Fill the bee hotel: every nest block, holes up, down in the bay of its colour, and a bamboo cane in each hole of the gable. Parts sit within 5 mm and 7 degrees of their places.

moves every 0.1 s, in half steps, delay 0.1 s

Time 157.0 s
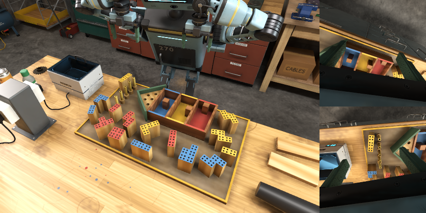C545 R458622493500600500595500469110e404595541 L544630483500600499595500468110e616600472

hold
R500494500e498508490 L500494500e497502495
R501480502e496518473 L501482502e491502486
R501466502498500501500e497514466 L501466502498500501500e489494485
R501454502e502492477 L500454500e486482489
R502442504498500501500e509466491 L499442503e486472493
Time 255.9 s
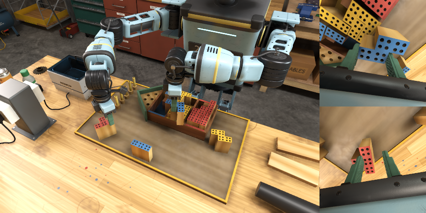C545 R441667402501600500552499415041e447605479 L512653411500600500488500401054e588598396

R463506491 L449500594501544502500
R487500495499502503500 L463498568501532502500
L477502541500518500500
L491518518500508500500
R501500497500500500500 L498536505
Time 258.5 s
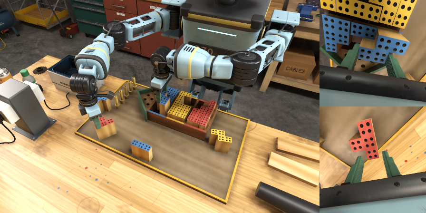C545 R431670400500600500548500412041e450608475 L501666434501600500455501411054e573605406

R500534500 L503544501
R500524500500500500495 L502534499
R500516500 L500522500
L500510500
R500502500 L500504500
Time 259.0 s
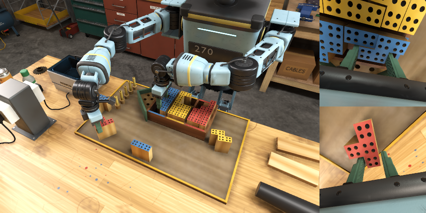C545 R431678400500600500548500412036e451611474 L502676434501600500455500411054e573611406

L500502500
R500502500500500500479 L500502500500500500510
L500502500501500502506
hold
hold
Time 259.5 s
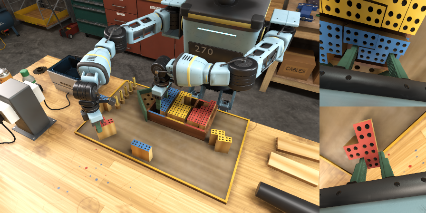C545 R431678400500600500548500412026e451612474 L502676434500600500455500411060e573611406

hold
hold
R500486500 L500488500
R500468500 L500474500
R500436500 L499458498
R502412499 L503452497499502498500e504468498
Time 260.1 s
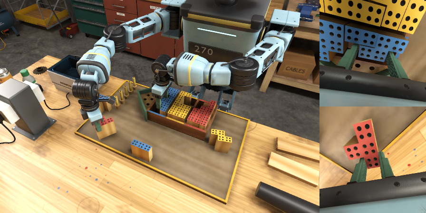C545 R431675400500600500548500412026e450610474 L502674434500600500455500411060e573610406

R503400501500502500500 L515464489500508500500
R511412504502508499500 L528486476500516500509
R536444512502522499500 L554498455500532500500
R565474521500538500500e480472533 L574500437500546500500
R588492532500554500500e476476540 L584500430500550500500
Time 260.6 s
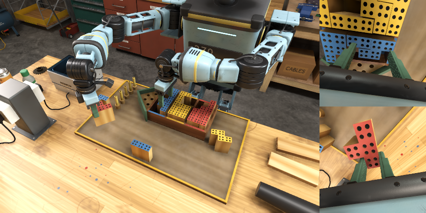C545 R434653401500600500541500409026e449599477 L508667428500600500443500418069e580606400

R603496536499564498500 L584500430500550500500
R608500538501568497500 L585500427500550500500e593494457
R611500539501570497500 L585500427500552500500e596492464
R613502540502570499500 L587500427498552501500e599496472
R616500541502572499500 L590500423498554501500e602500477
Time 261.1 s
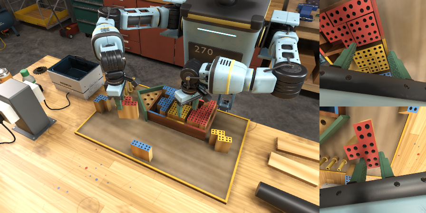C545 R461652410500600500485499401026e444594486 L531667409500600500412500453069e605605388

R620500539501574497500 L592502422500554500500e601502484
R620502539501574497500 L590502423499554498500e600504491
R618498540502574499500 L587502427500554500500e592502499
R616500541502574499500 L579510433500548500500
R616500541500574500500 L565512446498540501500
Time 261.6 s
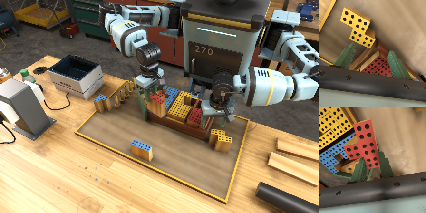C545 R492652420500600500426500432026e447589483 L555667389500600500400500501069e632605384

R616500541500574500500e542470456 L543508465497526499500
R615500539502574499500e549464453 L520502482499514498500
R613500540502574499500 L507500492
R613500540500574500500
R613498538500572500500
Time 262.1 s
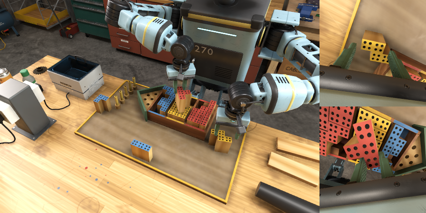C545 R523653431499600500400499494026e460581471 L566669380500600500403500522069e642607385

R605498535500568500500
R576500526500550500500
R547502516499532498500
R521518508501516497500
R505534502
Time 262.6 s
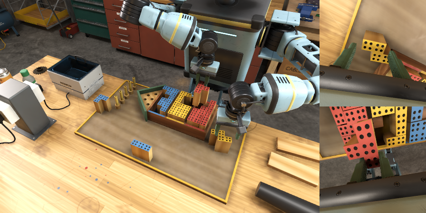C545 R547653439500600500410500544026e477574460 L566669380500600500403500522069e642607385

R500536500
R500528500
R500516500
hold
hold
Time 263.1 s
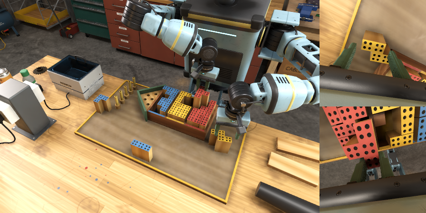C545 R548660439500600501411500546026e478578457 L566669380500600500403500522069e642607385

R500500500
R501502497
R503504492
R504504489
R505506491498500501500
R503508497
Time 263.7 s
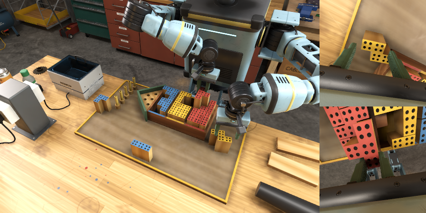C545 R548661438500600501411500546026e479579457 L566669380500600500403500522069e642607385

R500510500
R500510500
hold
hold
hold
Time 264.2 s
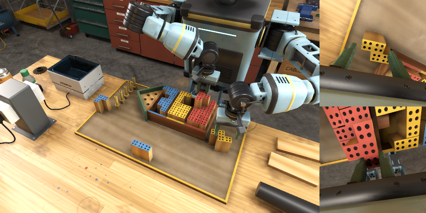C545 R549663437500600500411500546026e479580456 L566669380500600500403500522069e642607385

R500508500e504498498
R498520501e505504496
R498536501e505516491
R501546502e508522488
R501546502
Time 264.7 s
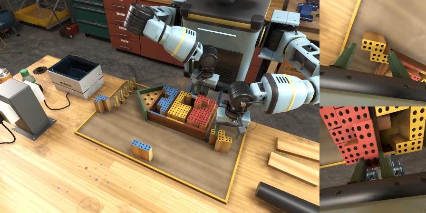C545 R549669437500600500411500546026e480582455 L566668380500600500403500522069e642607385

R501536502
R500520500
R500510500499500498510
R500504500500500500506
hold
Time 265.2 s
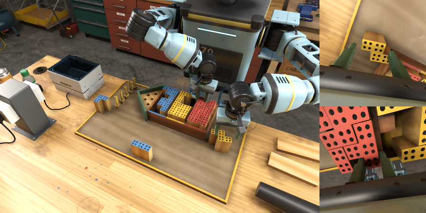C545 R549676437500600499411501546036e481586453 L566669380500600500403500522069e642607385

hold
hold
hold
R500486500
R500472500
R498458501
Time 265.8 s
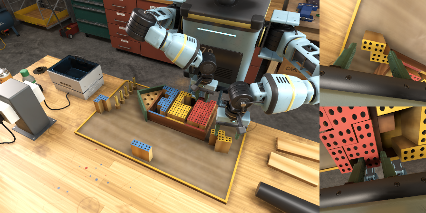C545 R549675437500600500411500546032e481586453 L566669380500600500403500522069e642607385

R492454502
R468468502
R438488504500500500537
R406498506
R383500508e407500574
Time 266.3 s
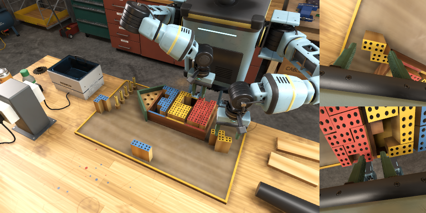C545 R542666438500600499411500546039e474581459 L566669380500600500403500522069e642607385

R372502509e404502588
R372500509e409506598
R372500509500500500500e419510601
R372500509
R371500507
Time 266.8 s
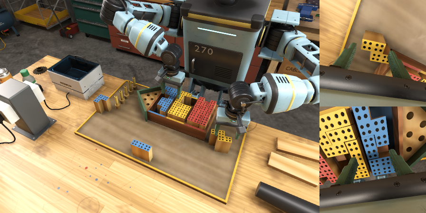C545 R508666440500600499411501546069e450583482 L566669380500600500403500522069e642607385

R369500508
R369502508e464520589
R369500508e473520581
R371500507e480522571
R370502505e481538564
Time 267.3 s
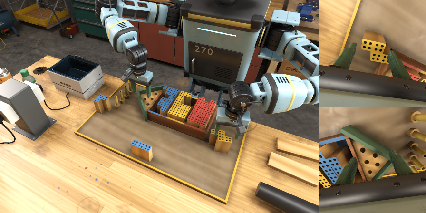C545 R472666443500600500411500546069e438589508 L566668380500600500403500522069e642607385

R368500506
R369504508
R379506505
R394512505
R428510502
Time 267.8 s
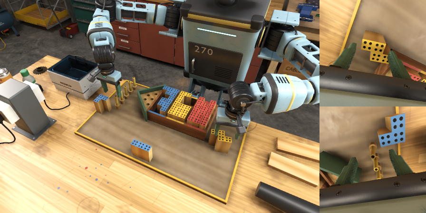C545 R438667445501600500411501546069e434597521 L566668380500600500403500522069e642607385

R462504500
R487500500
hold
hold
hold
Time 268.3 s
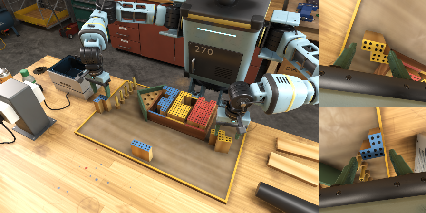C545 R427669446500600500411500546069e434598521 L566669380500600500403500522069e642607385

R501508497
R502516495
R500528496e501498493
R499534498
R500532500
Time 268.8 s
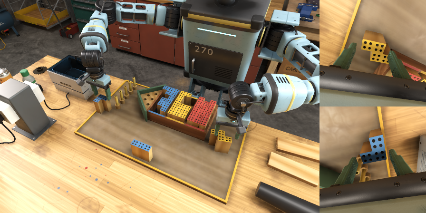C545 R427673445500600500411500546069e434598520 L566668380500600500403500522069e642607385

R501526502500500500495
R500516500
R500508500
hold
hold
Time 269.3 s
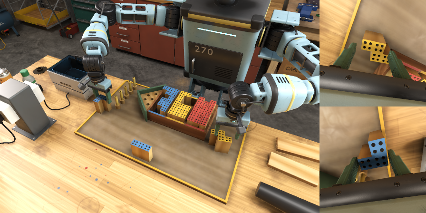C545 R427678445500600500411500546064e434600519 L566669380500600500403500522069e642607385

R500500500500500500479
hold
hold
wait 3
R500488500
R500472500
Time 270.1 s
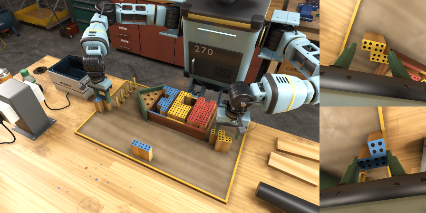C545 R427678446500600500411500546054e434600519 L566669380500600500403500522069e642607385

R499440498
R501412497
R504402498500498500500
R508412498500492500500
R530442493500476500500e505472497
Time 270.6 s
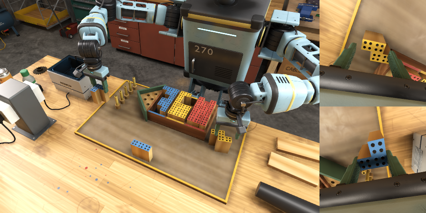C545 R428658445500600500411500545054e434595522 L566668380500600500403500522069e642607385

R559472486500458500500e505478487
R589490478500436500500
R612498475500420500500
R620498473500414500500
R622500472499412498500e511484444
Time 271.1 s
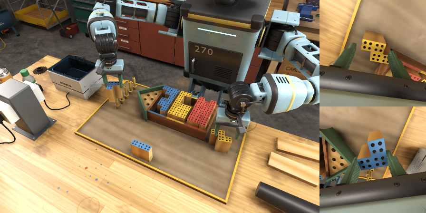C545 R449652440499600500400499493054e436591517 L566669380501600500403500522069e642607385

R622500472499412498500e516482435
R622500472499412498500e522480428
R616500475502416499500
R604498478500424500500
R574500483499446498500
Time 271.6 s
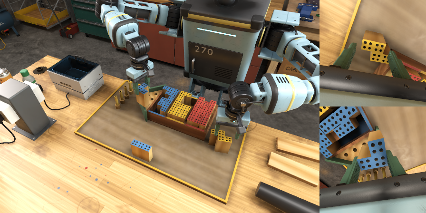C545 R481652433499600500436500423054e441586499 L566669380501600500403500522069e642607385

R541504490499468498500
R518520496499486498500
R504534500
R500536500
R500530500
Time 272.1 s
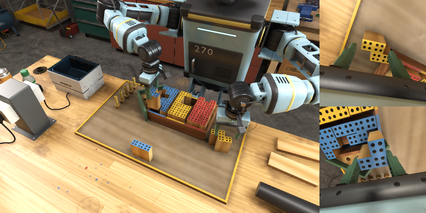C545 R490657431500600500454500411054e443587491 L566669380500600500403500522069e642607385

R500516500 L500500500
hold
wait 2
R503502501
R508504503
R511506504
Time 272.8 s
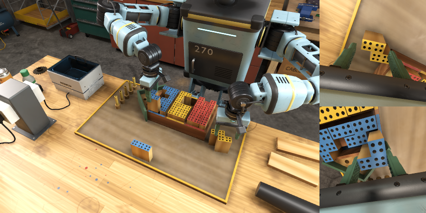C545 R490661431500600499454500411054e443589490 L566669380500600500403500522069e642607385

R508506503e505494496
R505508502
R503510501
R500512500
hold
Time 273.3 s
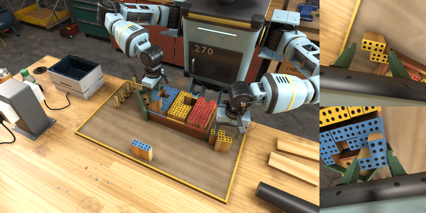C545 R492663431500600500454500411054e444589489 L566669380500600500403500522069e642607385

R500500500
hold
hold
R500510500 L500508500
R500522500 L501518502
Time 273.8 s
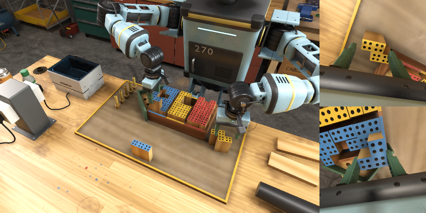C545 R492663431500600499454500411054e444590489 L566669380500600500403500522069e642607385

R500536500 L501530502
R500544500 L498536501
R499544498 L498534501
R499536498 L500526500501500502495
R500522500 L500514500
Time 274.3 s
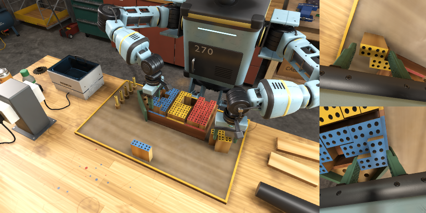C545 R492673431500600500454500411054e444595487 L566676381501600500403501522069e641610385

R501510502 L500508500
hold
hold
R500502500503500501510 L500500500500500500479
R500502500503500501506
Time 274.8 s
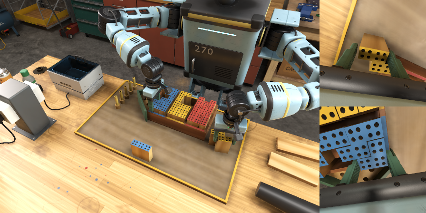C545 R492676431500600499454499411054e444596487 L565678381500600500403500522064e642612385

R500500500500500500500
hold
hold
hold
R500488500 L500488500
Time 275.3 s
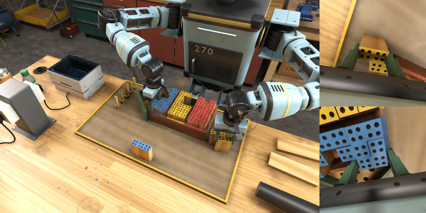C545 R492676431500600500454500411060e444596486 L565678381500600500403500522054e642612385

R500474500 L502470499
R499458498e503474505 L500436500e504464500
R499452494 L500410500e503452501
R495466476 L498402501499498498500e501452502
R491488451500500500481 L495412509499492498500e496458502
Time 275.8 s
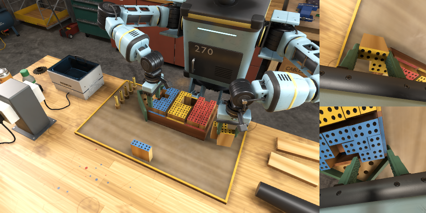C545 R491667430500600500454500411060e444592488 L566663381500600500402500522054e642605385

R483500420 L485442534500478500500e485470500
R477500394 L472472559502462499500e473480499
R475500384 L460490585502446499500e454484497
R474502382 L453498603502434499500e439484497
R475504388498498501500 L453500608502430499500
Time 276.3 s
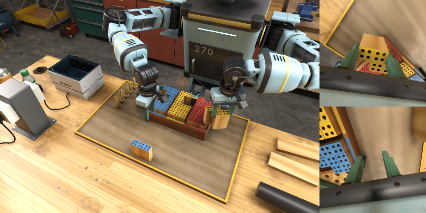C545 R486667405500600501454501411041e452593475 L559652395500600500401500489054e636597385

R477500389 L453498603500432500500
R480504399 L456500600502434499500
R482508414 L460502594502438499500
R483510426 L461500591502440499500e424480517
R489508448 L461504591502440499500e420480522
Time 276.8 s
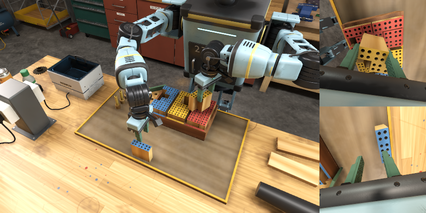C545 R481668380501600501455501411041e469601457 L546653422500600500425500434054e616594386

R493502470 L461508587500442500500e421484525
R494504487 L471508562500460500500
R497496495 L484498532501478502500
L496500511503490501500
L499500503
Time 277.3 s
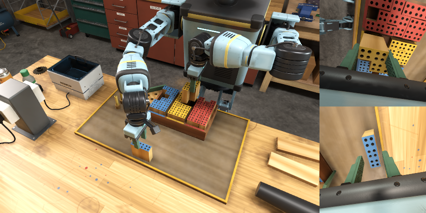C545 R479668374501600500455500411041e478605451 L539654438500600500454500411054e600590392

hold
hold
L500500500
L500504500498500501500
L498508501497500503500
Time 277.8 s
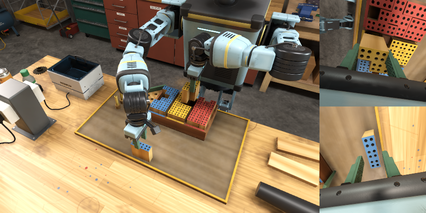C545 R480668374500600500455500411041e478605451 L539654438500600500454500411054e599590392

L497510503497502503500
L496510502
L498510501
L500512500
L500512500
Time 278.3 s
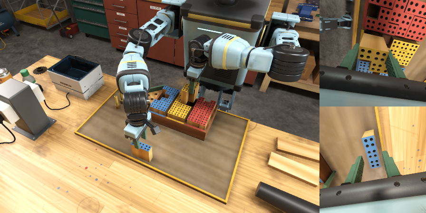C545 R480668374500600500455500411041e478605451 L538657439498600499453498412054e599591392

L500510500
L500510500
L500510500
L498512501
L498512501
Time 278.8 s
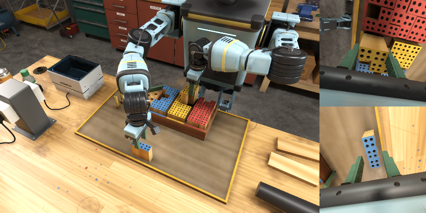C545 R480668374500600500455500411041e478605451 L538660439498600498453498412054e598593392

L498510501
L500510500
L500510500
L501510502
L500506500
